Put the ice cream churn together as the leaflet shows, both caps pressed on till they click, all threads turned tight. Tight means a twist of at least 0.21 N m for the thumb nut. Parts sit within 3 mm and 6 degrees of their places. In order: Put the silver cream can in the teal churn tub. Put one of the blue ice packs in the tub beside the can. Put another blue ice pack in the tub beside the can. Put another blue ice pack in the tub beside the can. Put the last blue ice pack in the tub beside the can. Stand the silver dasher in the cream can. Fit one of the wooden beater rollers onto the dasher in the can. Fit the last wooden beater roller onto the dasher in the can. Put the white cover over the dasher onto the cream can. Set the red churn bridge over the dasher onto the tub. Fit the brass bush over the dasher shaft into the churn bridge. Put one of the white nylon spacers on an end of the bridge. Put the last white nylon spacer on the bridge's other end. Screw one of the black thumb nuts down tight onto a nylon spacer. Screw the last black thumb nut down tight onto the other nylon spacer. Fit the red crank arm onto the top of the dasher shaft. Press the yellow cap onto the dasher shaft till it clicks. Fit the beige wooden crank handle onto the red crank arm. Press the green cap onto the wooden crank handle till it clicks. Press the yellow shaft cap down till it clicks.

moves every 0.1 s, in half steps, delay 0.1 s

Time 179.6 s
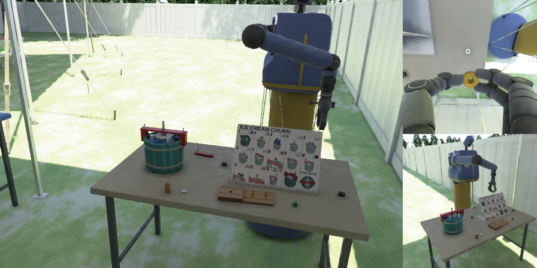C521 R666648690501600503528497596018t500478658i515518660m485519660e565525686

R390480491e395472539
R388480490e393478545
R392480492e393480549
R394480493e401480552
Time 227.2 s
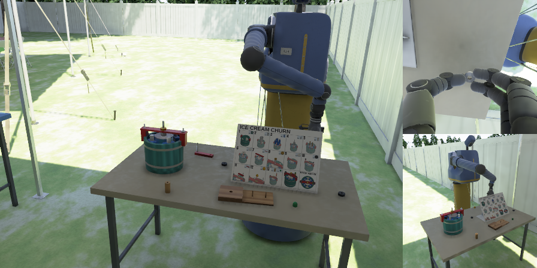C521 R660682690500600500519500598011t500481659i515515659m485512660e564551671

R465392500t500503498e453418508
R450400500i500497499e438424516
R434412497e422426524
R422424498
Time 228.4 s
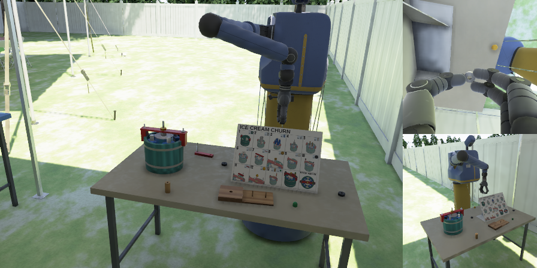C521 R610641689501600500518500598010t500481659i515515659m485512660e511515695

R392488498e401492590
R391486496e406494594
R391486496e412494597
R392486498e420498598
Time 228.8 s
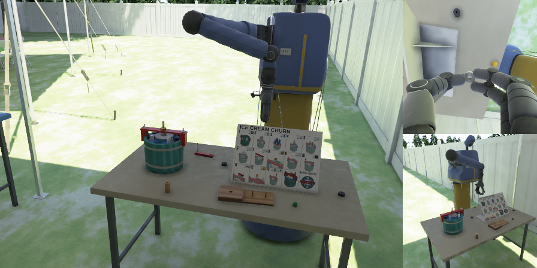C521 R586639688501600500518500598010t500481659i515515659m485512660e490513714

R392486498e425498600
R390486497e432500601
R392486496e439500598
R391484496
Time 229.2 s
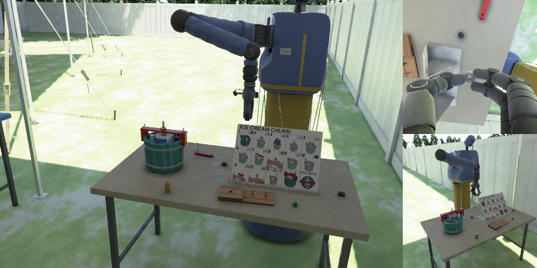C521 R563636687501600500518500598010t500481659i515515659m485512660e474512735

R392486498
R391486496
R392486496e466506581
R392486496501502503500e467504580
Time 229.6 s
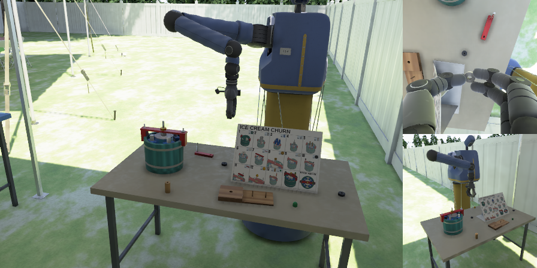C521 R539634686501600500518500598010t500481659i515515659m485512660e464513755

R394484497e475504572
R392486498t500503499i500497499e475510572
R390486497t500502499e481510564
R391484496e484508556
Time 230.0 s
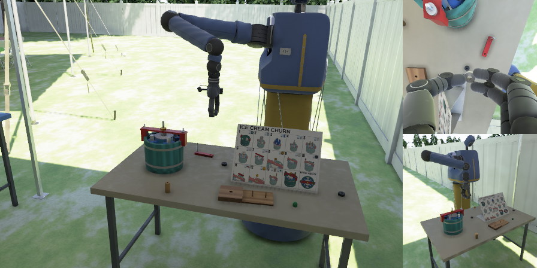C521 R515631685501600500519500598010t500481659i515515659m485512660e458514771

R392486496t500503498e487510549
R392486496e489508545
R391484496e491506540
R392484496e493508530
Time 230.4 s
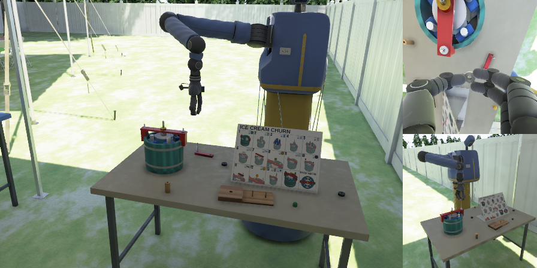C521 R491629684501600500519500598010t500481659i515515660m485512660e455515782

R394486497e496508520
R392488496e496502518
R391492496
R392494496
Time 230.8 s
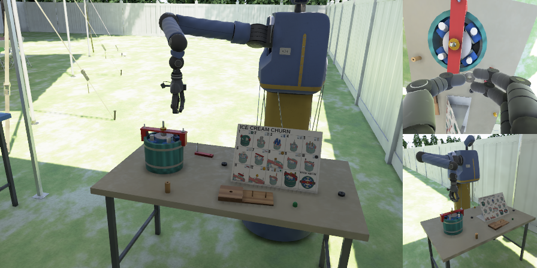C521 R468627683501600500519500598010t500481659i515515660m485512660e454516788

R392500496
R393506495499500502500
R399524495e503506473
R412540496
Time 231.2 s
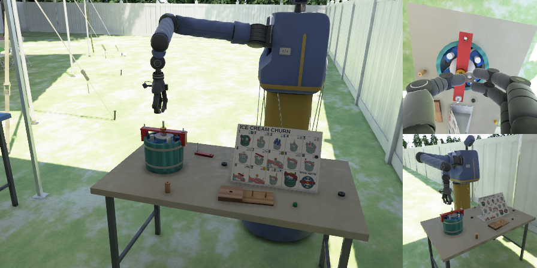C521 R444627682501600500519500598010t500481659i515515660m485512660e454518788

R446546498
R478544499
R497528501
R503508499t500502499i500498499
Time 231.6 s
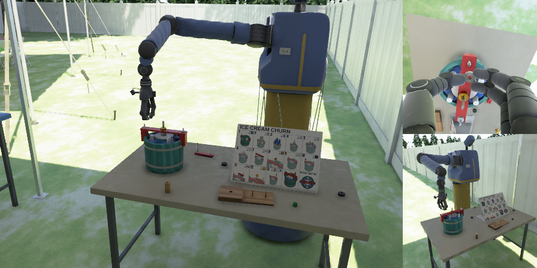C521 R431637682501600500519499598010t500481659i515515660m485512660e454520784

hold
R504498502
R504498502
hold
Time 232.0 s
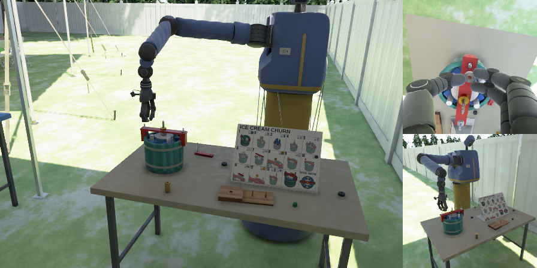C521 R431639682500600500519500598010t500481659i515515660m485512660e454521784

hold
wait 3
R504494502
hold
hold
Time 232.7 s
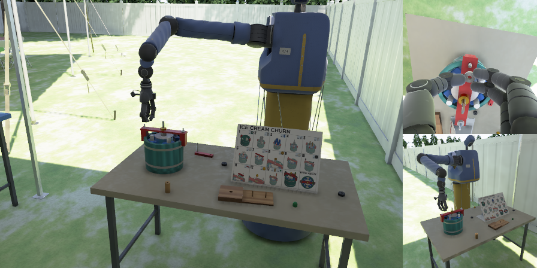C521 R431639682500600500519500598010t500481659i515515660m485512660e454521784

hold
R501496503
R497498503
R494500504
R492502503
R492502503
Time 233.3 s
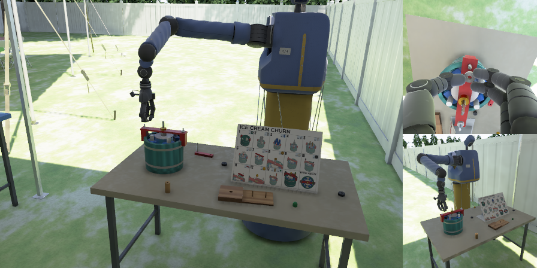C521 R430639682500600500519500598010t500481659i515515660m485512660e454521784

R492502503
R492500503500500500500
R492500503
R497502503
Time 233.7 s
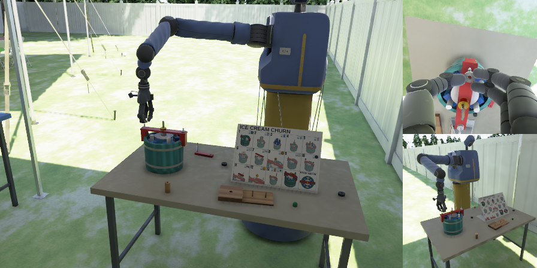C521 R427640682500600500519500598010t500481659i515515660m485512660e454521783

R501506503
R504508502
R504508502
R504508502
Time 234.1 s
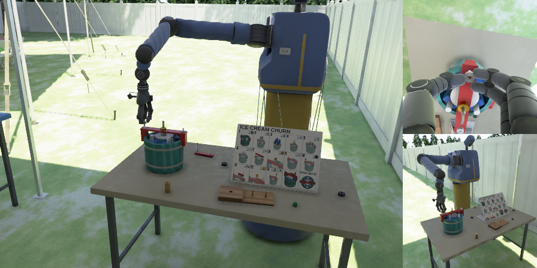C521 R427642682500600500519500598010t500481659i515515660m485512660e454522783

R503508503
R503508503
R502508501
R502508501
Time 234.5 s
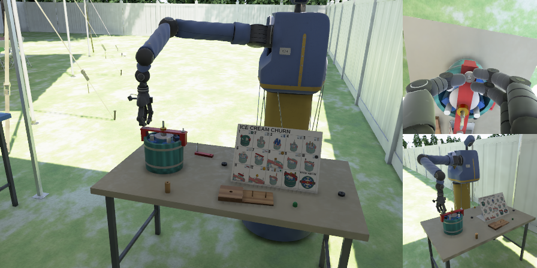C521 R427645683500600500519500598010t500480659i515515659m485512660e454523783

R504508502
R504508502
R504506502
hold
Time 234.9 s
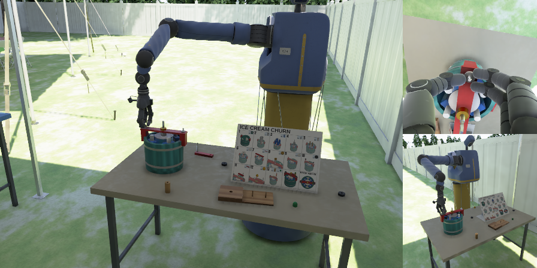C521 R427647682500600500519500598010t500480659i515515659m485512660e454524782

hold
Rm500499500
Rt500501500i500499500
Rt500499500i500501500m500501500
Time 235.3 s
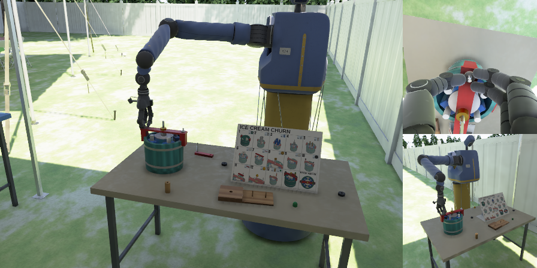C521 R427648682500600500519500598010t500481659i515515660m485512660e454524782

Rt500498500i500502500m500502500
Rt500496500i500504500m500504500
Rt500497500i500505500m500508500
Rt500499499
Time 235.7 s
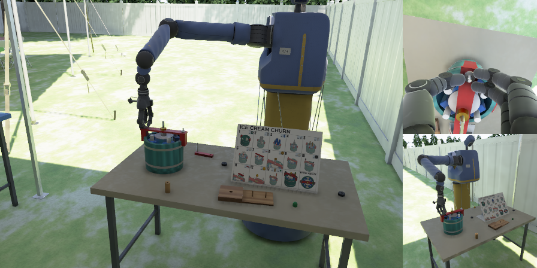C521 R427648682500600500519500598014t500479659i515517660m485514661e454524782

hold
Rt500501500
hold
hold
R502470501e504486486
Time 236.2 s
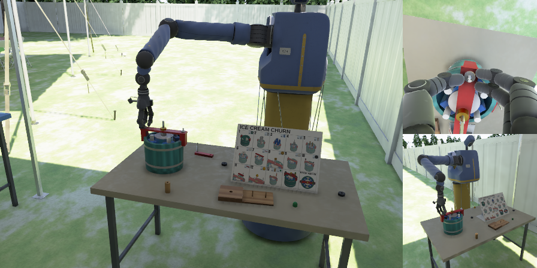C521 R427648682500600500519500598020t500478659i515520660m485521661e454524782

R505440502t500496500i500504501m500504500
R526416501t500492500i500508501m500508500
R550414500502500501500
R578432497i500505500
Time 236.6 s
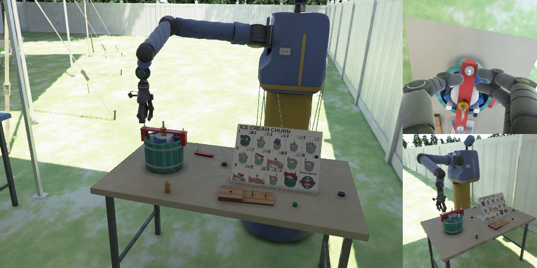C521 R428638682500600500519500598027t500474659i515524660m485524661e454520785

R600462496503500499500
R613488495e502494490
R615504496e503498484
R615514496e503504477
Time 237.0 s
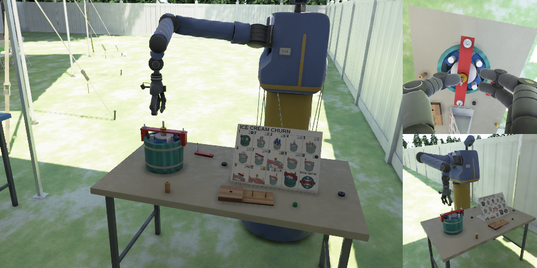C521 R447629682499600501519500598036t500470659i515528660m485529661e454517786

R617520497e503504477
R615522496501500498500
R613524495
R615528496
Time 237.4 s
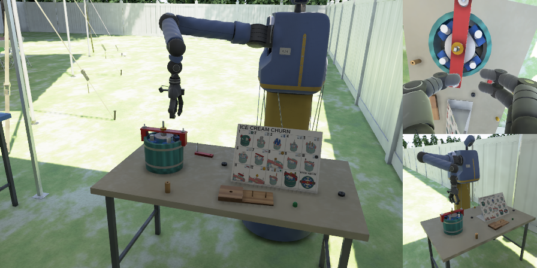C521 R471633680499600501519499598036t500470659i515529660m485529661e455517782

R612530499e510504457
R610530498
R609532496501500498500
R606540497
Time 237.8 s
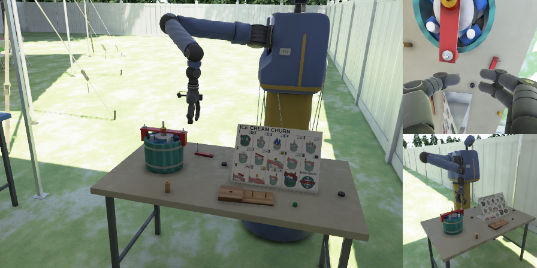C521 R494639679499600502519498598036t500470659i515529660m485529661e457518773

R605548496e517520437
R599556498e519520436
R596564496
R586574498
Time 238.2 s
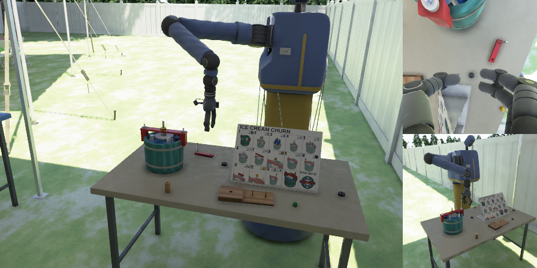C521 R516650678500600502519498598036t500470659i515529660m485529661e461521758

R572582499
R559592500e525552443
R548598499501500498500
R533602499
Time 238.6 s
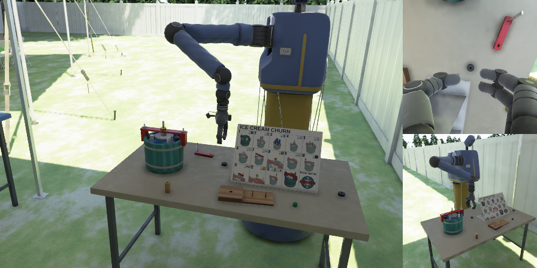C521 R531668678500600503519497598036t500470659i515529660m485529661e467530744

R521602503
R509584504e513552481
R504560502e507532490
R502528501
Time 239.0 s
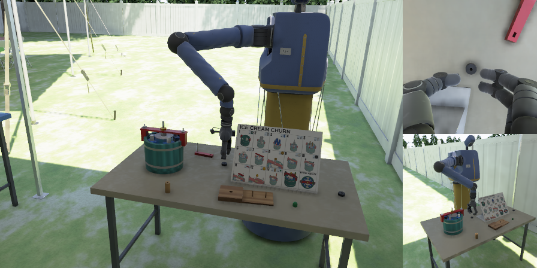C521 R536689677500600504519496598036t500470659i515529660m485529661e471542736

R502508501
hold
hold
hold
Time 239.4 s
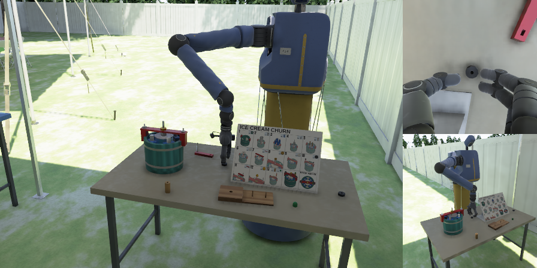C521 R536693677501600503519497598036t500470659i515529660m485529661e472544735

hold
R502498501
hold
R501498503
hold
R502498501
hold
R502500501
R502516505
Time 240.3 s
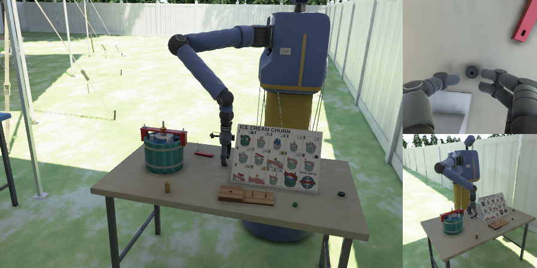C521 R536693677501600503519497598036t500470659i515529660m485529661e472544735

R501534507
R502538505
R502530501
R502516501
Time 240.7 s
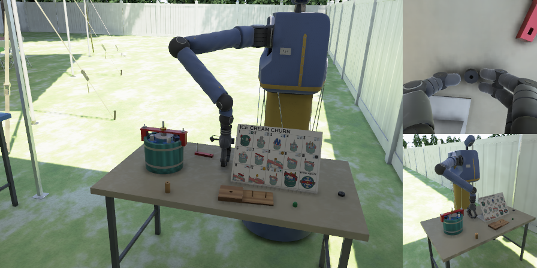C521 R536699678501600503519497598036t500470659i515529660m485529661e473548734

hold
hold
Rt500507500i500495500m500495500
R502498501t500508500m500494500
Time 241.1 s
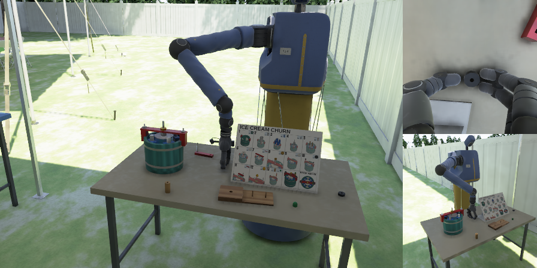C521 R536702678501600503519497598036t500470659i515529660m485529661e473549734

Rt500506500i500495500
Ri500495500m500494500
Rt500496500i500499500m500494500
Rm500498500
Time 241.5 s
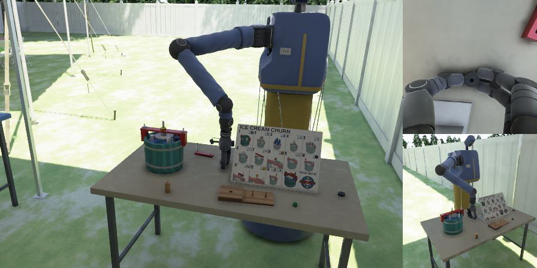C521 R536702678501600503519497598023t500477659i515523661m485523661e473549734

Rt500502498i500497498m500498498
Rt500506497i500495497m500497497
Rt500505498i500496498m500497498
Ri500496499m500497499
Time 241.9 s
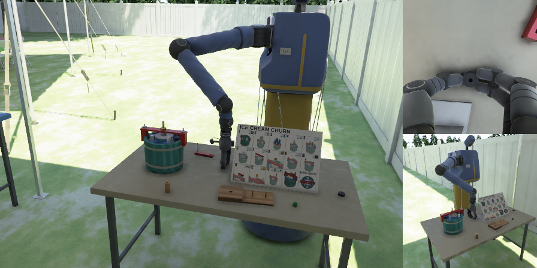C521 R536702678501600503519497598022t500476658i515521659m485520660e473549734

Rt500504499m500496499
Rt500505498i500495499m500495498
hold
R502492501t500507497i500494498m500495498
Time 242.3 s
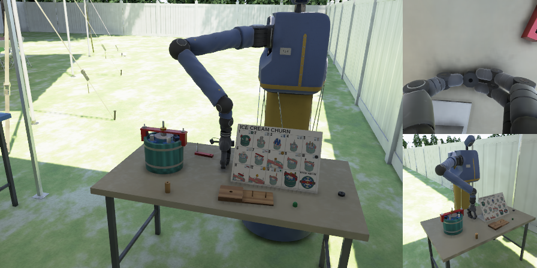C521 R536702678501600503519497598021t500476658i515520659m485519660e473549734

R501470503
R499444502m500494498
R495416502500498500500e486448518
R488398501500496500500t500507497i500493497
